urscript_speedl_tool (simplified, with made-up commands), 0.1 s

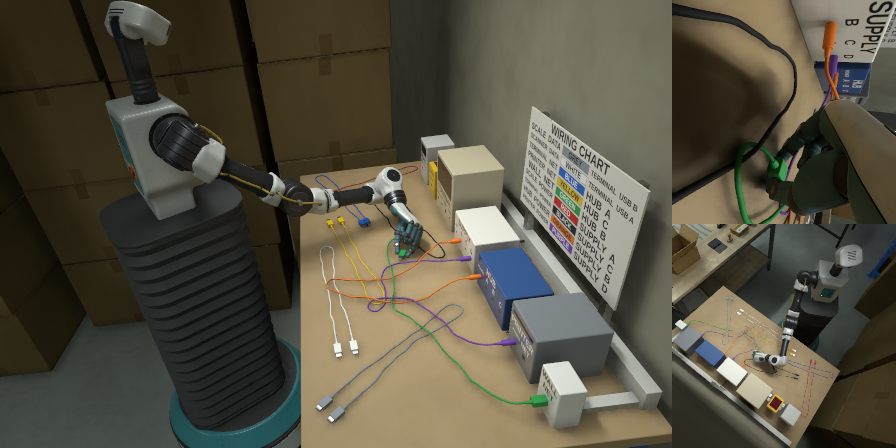R 113 805 1094, -38 70 -61, 84 0 -54, 7, tips 14 32 125, 15 65 127, 6 43 74, -10 40 66, -21 39 59. Base. Camera 1658, -6 53 84, 99 10 0

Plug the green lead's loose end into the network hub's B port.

speedl(in_tool([0.000, 0.000, 0.000, 0.00, 0.00, 0.00]), a=5)
rq_move(255)
set_thumb([0.000, 0.000, 0.000])
set_index([0.000, 0.000, 0.000])
set_middle([0.000, 0.000, 0.000])
set_ring([0.000, 0.000, 0.000])
set_little([0.000, 0.000, 0.000])
set_base([0.000, 0.000, 0.00])
